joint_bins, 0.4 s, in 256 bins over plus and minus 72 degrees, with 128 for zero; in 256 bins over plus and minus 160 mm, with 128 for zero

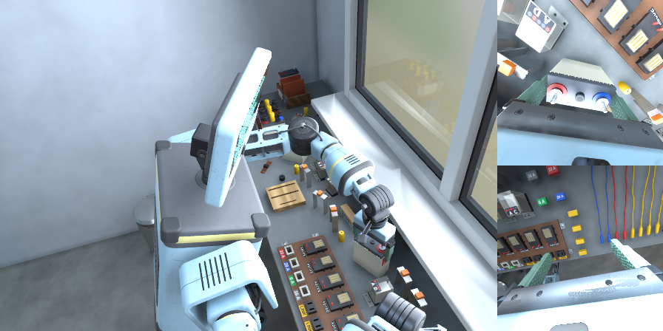R joints 29 105 -6 125 105 -85 32, 333 -436 204, 0 1 -100, 0 -100 -1, 110. L joints 112 -3 -102 74 -83 80 102, 477 -78 102, 0 0 -100, -45 89 0, 100. Torso joints 466. Base. Camera 94 -733 1113, 7 76 -65, 96 -22 -15

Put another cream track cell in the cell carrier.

128 128 128 128 128 128 128 255 140 134 137 132 137 140 125 208 128 128 128 128
